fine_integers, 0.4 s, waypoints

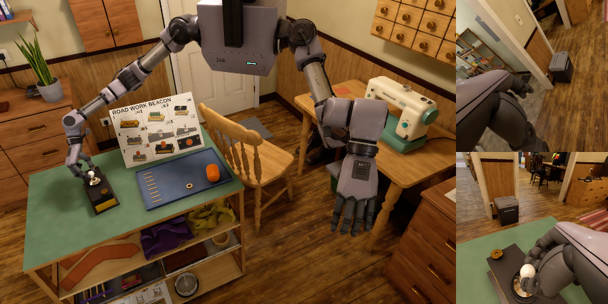R 425 -584 143, -2 48 -87, 100 -7 -6, 19, tips 13 25 124, 21 59 126, 5 59 125, -12 43 55, -28 40 51. L 592 425 470, 0 0 -100, -100 0 0, 96, tips 15 12 123, 26 -105 124, 5 -106 125, -16 -106 122, -40 -102 103. Base. Camera 1105 357 1050, -71 -29 -65, -34 94 -5
42475,-58357,14265,-20037,-18408,-4590,1899,1322,2481,12412,2147,5878,12562,500,5881,12498,-1180,4303,5544,-2781,4048,5111,59230,42455,47013,-22214,22211,-2,9600,1502,1200,12308,2592,-10545,12443,500,-10621,12529,-1612,-10634,12168,-3973,-10203,10318,0,0,0

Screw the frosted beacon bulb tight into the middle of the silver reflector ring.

42503,-58270,13925,-20056,-18422,-4566,451,1492,3346,12235,2153,5337,12336,500,5389,12300,-1158,4222,5603,-2762,4059,5113,59217,42448,47003,-22215,22215,-12,9600,1500,1196,12309,2592,-10542,12444,500,-10618,12530,-1612,-10634,12168,-3972,-10202,10319,18,-5,-2
